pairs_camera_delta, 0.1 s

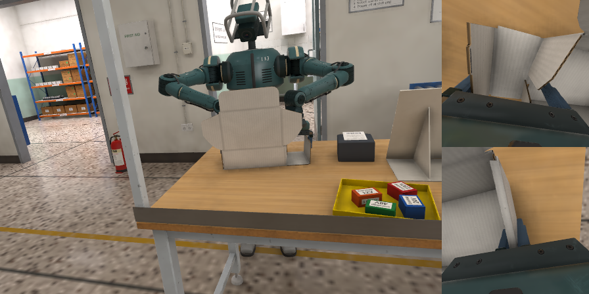R 20 44 1234, 6 100 -8, -99 7 13, 9. L 282 19 1193, 4 96 29, -99 1 12, 110. Base. Camera 414, -11 -95 -28

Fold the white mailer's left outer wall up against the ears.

R: position x=-1 y=+4 z=+0 rotation rx=-0.9 ry=-0.1 rz=+0.6 grip=-9 | L: position x=-10 y=+12 z=+5 rotation rx=-0.1 ry=-0.1 rz=+0.5 grip=-1 | base forward=+0 left=+0 turn_left=+0.0
